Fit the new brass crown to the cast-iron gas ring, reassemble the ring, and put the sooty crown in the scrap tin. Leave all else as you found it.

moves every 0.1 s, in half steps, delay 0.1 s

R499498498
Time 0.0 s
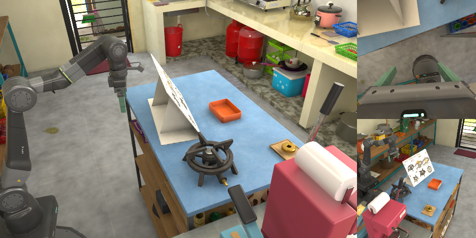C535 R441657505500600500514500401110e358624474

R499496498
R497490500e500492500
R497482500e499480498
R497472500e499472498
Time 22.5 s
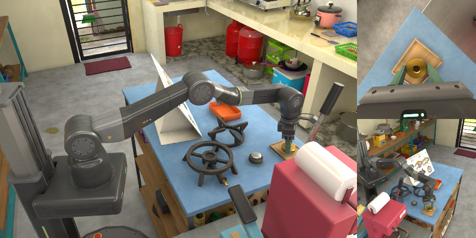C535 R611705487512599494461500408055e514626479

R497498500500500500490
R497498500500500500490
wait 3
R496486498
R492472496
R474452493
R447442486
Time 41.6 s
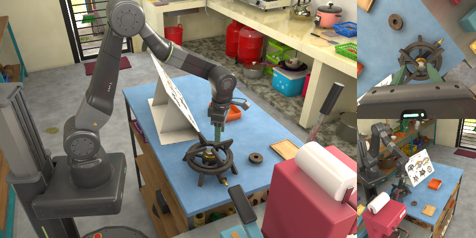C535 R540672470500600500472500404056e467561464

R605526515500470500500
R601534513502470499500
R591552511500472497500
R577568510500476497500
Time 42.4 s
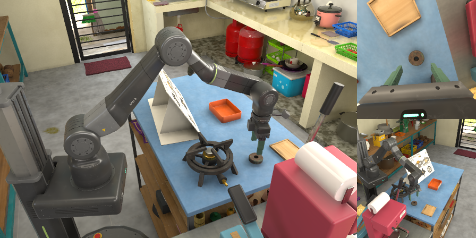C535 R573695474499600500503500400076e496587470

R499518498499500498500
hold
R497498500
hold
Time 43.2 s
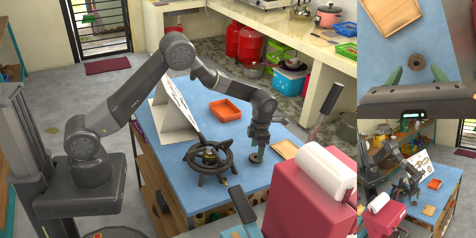C535 R573700474500600500503500400076e498589471

R499532498
R497528500
R497516500500500500460
R497508500500500500460
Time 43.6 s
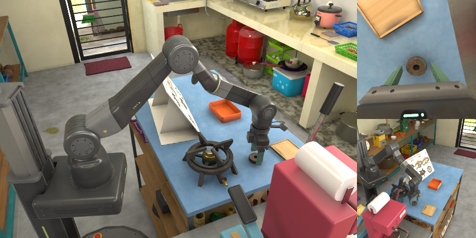C535 R574706474500600500503500400076e500592471

R499504498502500499460
R499502498
R499500498500500500460
R499500498498500501490
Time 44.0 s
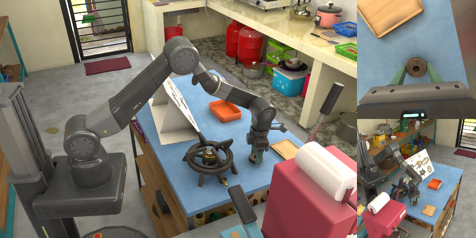C535 R574707474500600501503501400056e500592471

R497500500500500500490
R497500500500500500490
hold
hold
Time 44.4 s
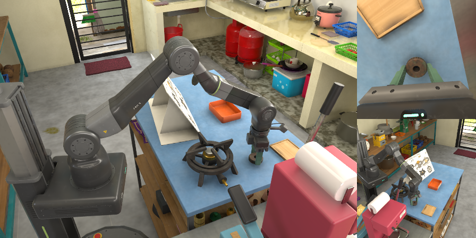C535 R574707474500600500503500400056e500592471

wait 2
R498488501
R496474508
R491460533
R482458564
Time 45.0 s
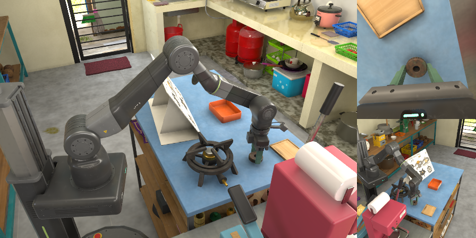C535 R573704476499600500503500400056e498590473

R476466589
R474478601
R475482605
R475482605
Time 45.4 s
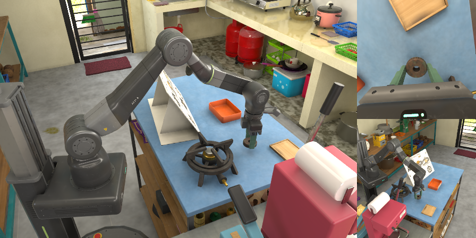C535 R568699495500600500503500400056e493588483

R473482607502500499500
R473482607
R472482605
R473482604
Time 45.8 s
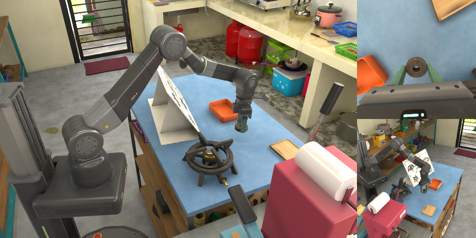C535 R563695519500600500503500400056e487589494

R473482604
R473482604
R473482607
R473482604
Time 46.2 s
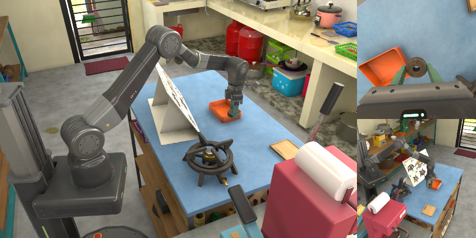C535 R558692542500600500503500400056e483593505

R474490595
R479498582
R486512550
R494520521
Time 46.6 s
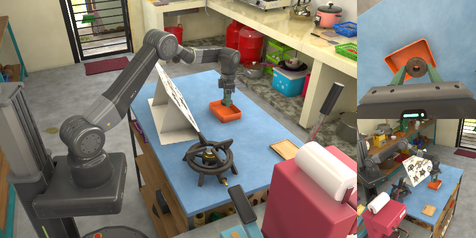C535 R554691562500600500503500400056e481600514

R497512503
hold
R497496497
hold
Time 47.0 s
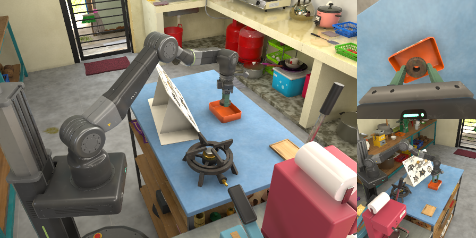C535 R553694563500600500503500400056e481601515

hold
hold
R499496496
hold
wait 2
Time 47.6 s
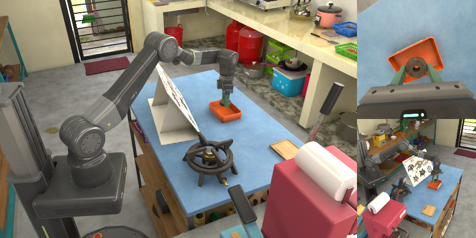C535 R553694563500600500503500400056e481601515

R497504497
R497514497
R499530498
R499538498
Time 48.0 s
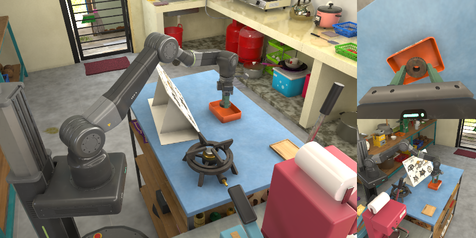C535 R553698563500600500503500400056e482603515

R499538498
R497530497
R497520497
R499514498500500500516
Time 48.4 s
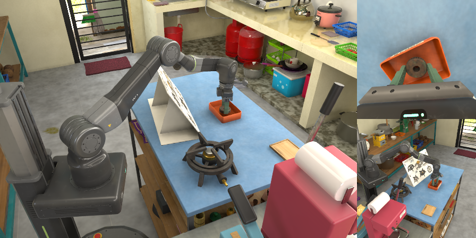C535 R553705563500600500503500400056e483606517

R499508498
hold
hold
hold
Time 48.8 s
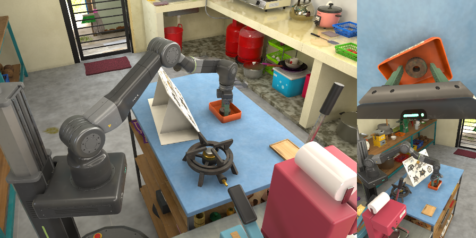C535 R553707563500600500503500400072e484607517

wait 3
R496488498
R496476498
R499456498
R497438497
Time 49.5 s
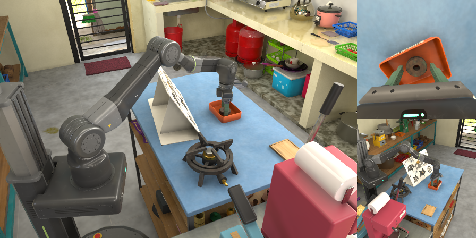C535 R553704563500600500503500400072e483605516

R490422490
R481420482500500500538
R467434472
R460454466
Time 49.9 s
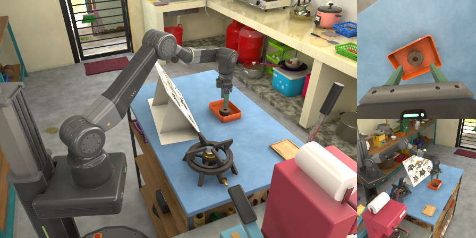C535 R551688561500600500503500400073e478593512

R466472471
R479484481
R491494492
R495496497
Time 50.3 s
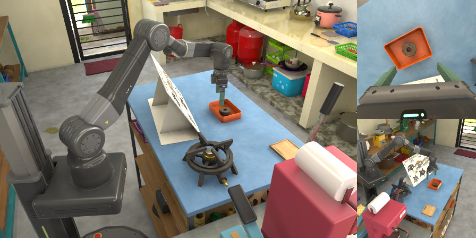C535 R545683556500600500503500400110e474587508

hold
hold
hold
hold
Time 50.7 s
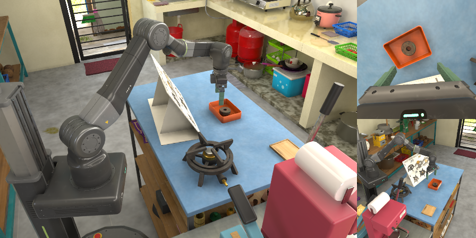C535 R544683556500600500503500400110e474586508

hold
hold
hold
hold
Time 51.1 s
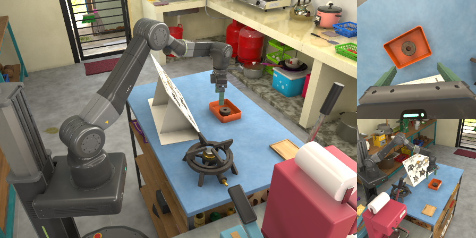C535 R544683556500600500503500400110e474586508

done
